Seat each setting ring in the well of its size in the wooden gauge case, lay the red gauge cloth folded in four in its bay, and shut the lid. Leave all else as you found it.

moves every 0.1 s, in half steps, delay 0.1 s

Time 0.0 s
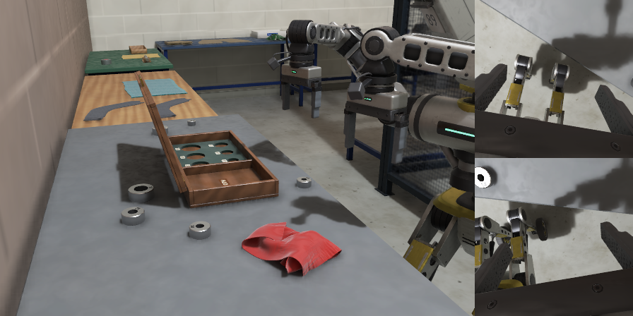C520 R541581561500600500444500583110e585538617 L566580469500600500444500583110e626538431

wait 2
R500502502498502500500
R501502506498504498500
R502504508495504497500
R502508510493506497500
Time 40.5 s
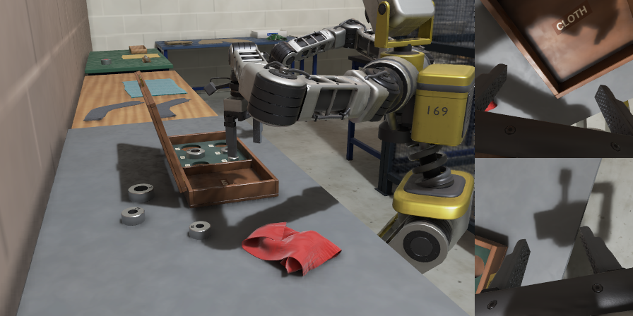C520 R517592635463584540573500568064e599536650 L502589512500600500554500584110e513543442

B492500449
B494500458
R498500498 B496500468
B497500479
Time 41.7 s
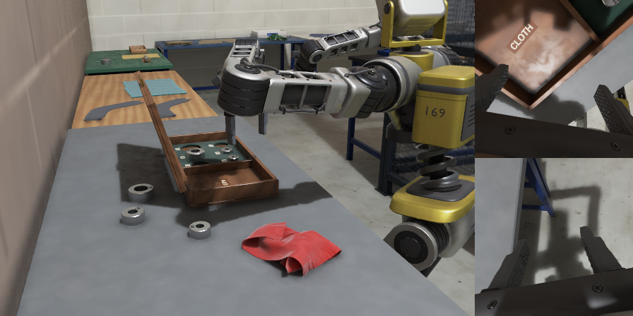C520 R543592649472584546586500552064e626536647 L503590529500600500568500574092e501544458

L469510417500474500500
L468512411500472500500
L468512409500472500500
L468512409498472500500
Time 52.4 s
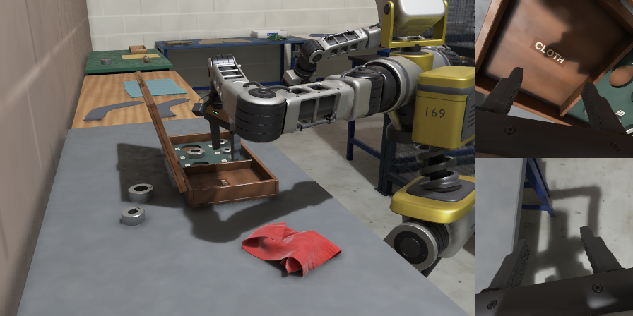C520 R543592649472584546585500552064e626536647 L490597520501599512439491578073e508553448

L508496396502474498500
Re500498500 L507496394503474497500e595514438
L508496396503476497500
L499496402503476497500
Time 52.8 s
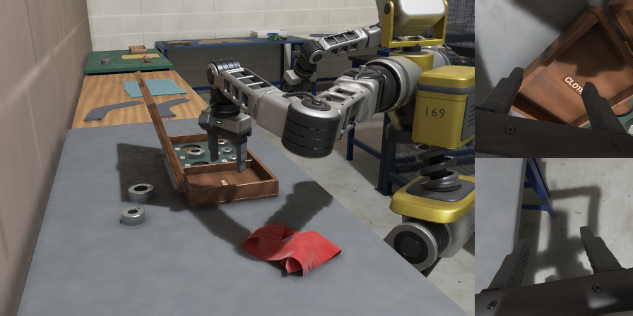C520 R543592649472584546586500552064e626536647 L492596497500599515424490564073e528555431

L488496408502474498500
L476496417503474497500e546506486
L461496425503476497500e518506496
L445498434503476495500e494500501
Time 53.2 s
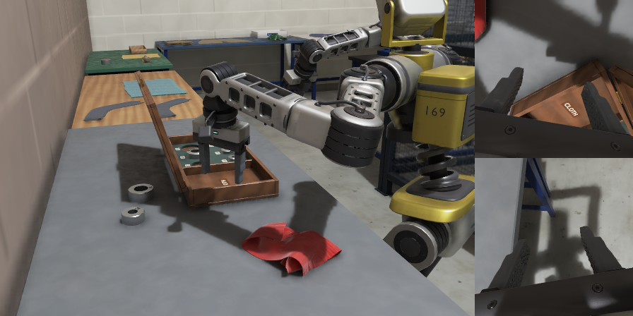C520 R543592649472584547586500552064e626535647 L488595477499598518413490548073e544557425

L432500443503474495500e475498508
L420500452503474497500
L407500461503476497500
L400500467503476495500
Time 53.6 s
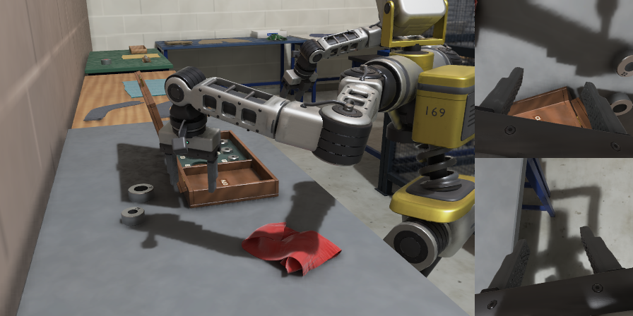C520 R543592649472584547586500552064e626535647 L472594465499598520405492530073e539556426

L399500469503474495500
L404502482503474497500
L415504506503476497500
L429508538503476497500
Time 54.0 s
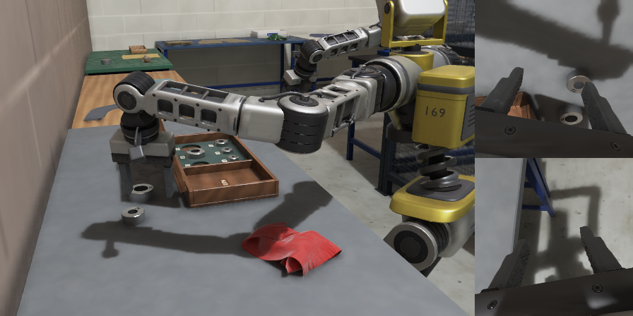C520 R543592649472584547585500552064e626536647 L451595460499597523401496511073e524554434

L443512568503474495500
L460512577503478495500
L473510563502484498500
L484506540500490500500
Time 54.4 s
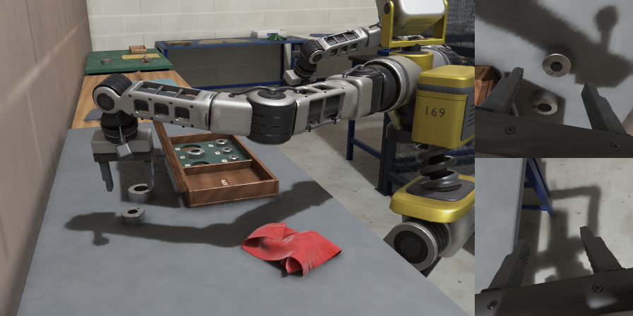C520 R543592649472584547586500552064e626536647 L440597474498597526400500494073e512553444

hold
hold
hold
hold
L500522502
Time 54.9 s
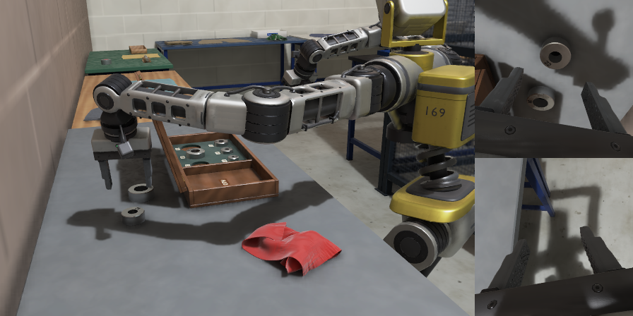C520 R543592649472584547586500552064e626536647 L439598477498597525400500491073e510553446

L500546502
L500562502
L501566504
L500560508
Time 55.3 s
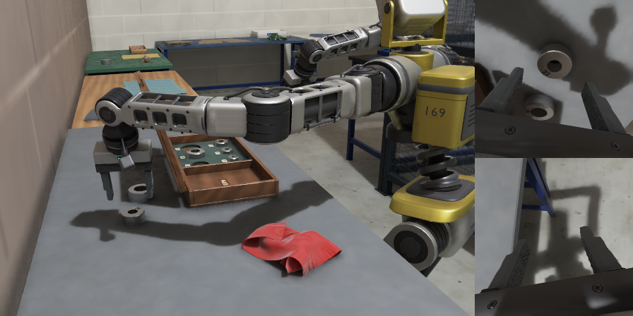C520 R543592649472584547586500552064e626536647 L439606477497597525400500491073e510553445

L500548508
L499528504
hold
hold
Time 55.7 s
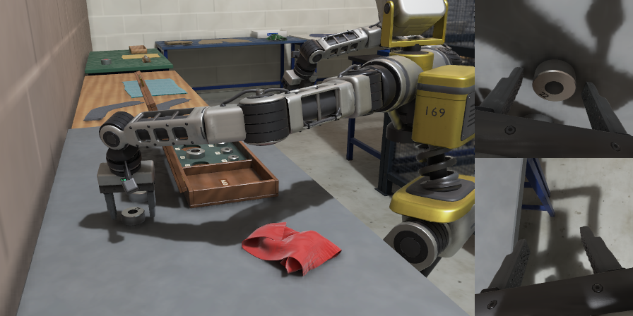C520 R543592649472584547586500552064e626536647 L439617479498597525400500491073e509554446

L500498502502500500469
hold
hold
hold
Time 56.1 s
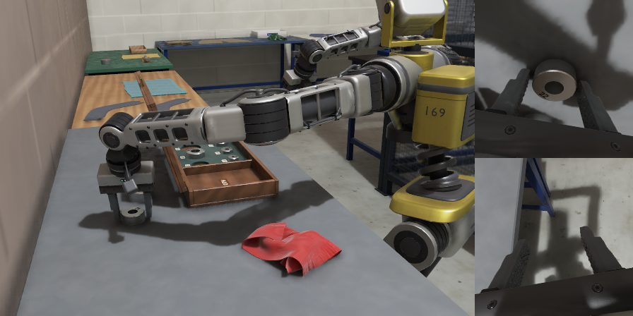C520 R543592649472584547586500552064e626536647 L439617479498596526400500491050e509554446

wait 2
L500496498
L501474494
L504448489
L512430481500498500500
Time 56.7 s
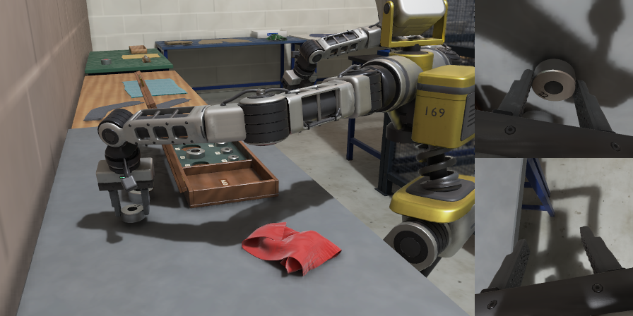C520 R543592649472584547586500552064e626536647 L439613478498596526400500491050e510554446

L523426472
Re500500500 L543450456500494500500e544502459
L564480445500490500500e566508446
L578496456500490500500
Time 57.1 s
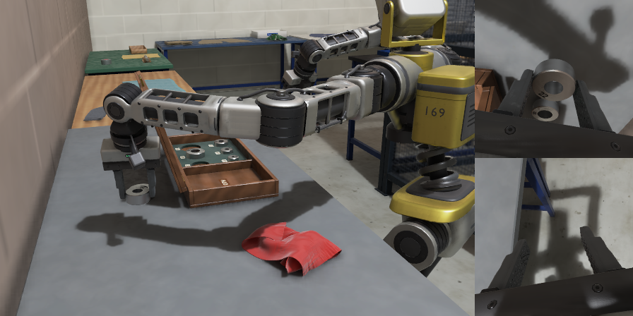C520 R543592649472584546586500552064e626536647 L446601470496597526401500487050e516553440

L587500475500490500500
L592498500500490498500
L594498518500490498500
L589498532500490500500e571508476
